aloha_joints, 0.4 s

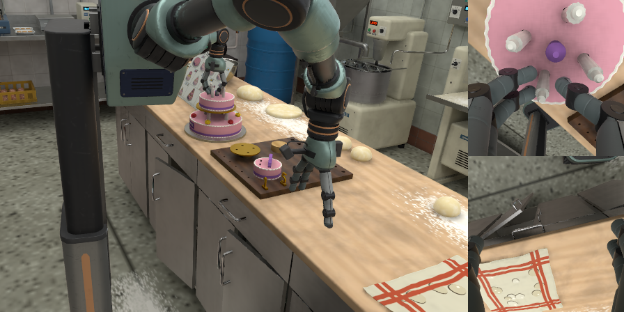R joints -28 119 130 -88 51 137, 359 -359 267, 0 0 -100, 0 100 0, 126, tips 0 -75 146, 12 74 147, -12 74 147. L joints 21 59 56 51 -93 118, 417 693 194, -3 2 -100, 84 -55 -4, 18, tips 0 18 146, 12 -17 147, -12 -17 147. Torso joints 928. Base. Camera -56 -1075 727, 29 86 -41, 96 -29 6
[0.373, 1.035, 0.973, 0.893, -1.621, 2.056, 0.15, 0.000, 0.018, 0.146, 0.012, -0.017, 0.147, -0.012, -0.017, 0.147, -0.483, 2.070, 2.277, -1.543, 0.890, 2.393, 1.00, 0.000, -0.075, 0.146, 0.012, 0.074, 0.147, -0.012, 0.074, 0.147, 0.928, 0.000, 0.000, 0.000]

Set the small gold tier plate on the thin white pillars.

[0.370, 1.028, 0.966, 0.888, -1.611, 2.053, 0.14, 0.000, 0.018, 0.146, 0.012, -0.017, 0.147, -0.012, -0.017, 0.147, -0.482, 2.068, 2.278, -1.544, 0.893, 2.393, 1.00, 0.000, -0.075, 0.146, 0.012, 0.074, 0.147, -0.012, 0.074, 0.147, 0.928, 0.000, 0.000, 0.000]
